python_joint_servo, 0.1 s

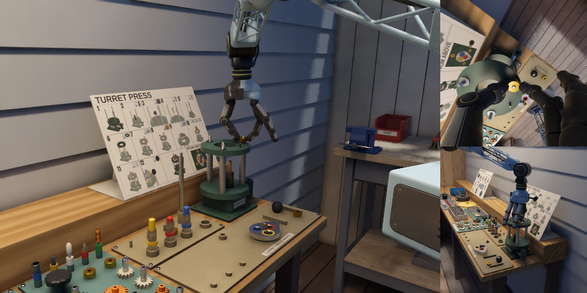R joints -21 64 -47 65 42 68 102, 908 -37 236, -2 -4 -100, -58 -81 5, 19, tips 0 -22 175, 30 95 176, 0 21 177, -30 99 175. Torso joints 695. Camera -99 604 488, 85 -47 -24, -48 -88 2
arm.servo_j([-0.359, 1.119, -0.817, 1.139, 0.735, 1.188, 1.772])
arm.gripper.move(0.019)
arm.move_thumb(0.000, -0.022, 0.175)
arm.move_index(0.030, 0.095, 0.176)
arm.move_middle(0.000, 0.021, 0.177)
arm.move_ring(-0.030, 0.099, 0.175)
torso.move(0.695)

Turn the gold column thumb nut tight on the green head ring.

arm.servo_j([-0.360, 1.122, -0.824, 1.136, 0.740, 1.195, 1.814])
arm.gripper.move(0.005)
arm.move_thumb(0.000, -0.002, 0.166)
arm.move_middle(0.000, -0.013, 0.161)
arm.move_ring(-0.030, 0.100, 0.175)
